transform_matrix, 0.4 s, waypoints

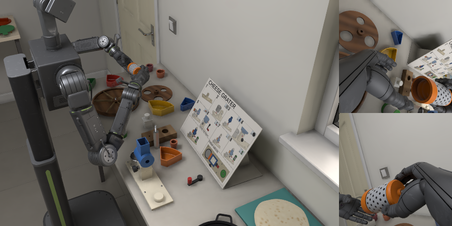R 416 22 286, 15 95 -27, 86 1 50, 45, tips 12 9 104, 18 67 105, 3 67 105, -10 62 102, -23 63 92. L 422 152 253, -8 -99 -9, -70 0 71, 74, tips 13 4 105, 18 -83 105, 3 -82 105, -10 -83 103, -24 -83 88. Base. Camera -102 -1441 1151, 34 73 -59, 90 -44 -2
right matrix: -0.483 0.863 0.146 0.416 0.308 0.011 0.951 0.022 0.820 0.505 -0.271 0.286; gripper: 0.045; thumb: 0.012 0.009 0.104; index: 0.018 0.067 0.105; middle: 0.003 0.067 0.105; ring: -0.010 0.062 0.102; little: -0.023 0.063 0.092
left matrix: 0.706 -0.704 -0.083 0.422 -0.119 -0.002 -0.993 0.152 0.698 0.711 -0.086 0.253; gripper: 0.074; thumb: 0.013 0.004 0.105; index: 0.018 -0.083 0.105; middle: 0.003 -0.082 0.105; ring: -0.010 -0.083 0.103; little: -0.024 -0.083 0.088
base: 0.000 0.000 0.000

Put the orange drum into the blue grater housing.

right matrix: -0.484 0.863 0.146 0.416 0.307 0.011 0.952 0.022 0.820 0.505 -0.271 0.287; gripper: 0.032; thumb: 0.013 0.033 0.100; index: 0.017 0.054 0.103; middle: 0.004 0.058 0.103; ring: -0.010 0.059 0.101
left matrix: 0.852 -0.524 -0.015 0.419 0.045 0.101 -0.994 0.135 0.522 0.846 0.110 0.269; index: 0.018 -0.082 0.105; middle: 0.004 -0.082 0.105; little: -0.024 -0.083 0.089
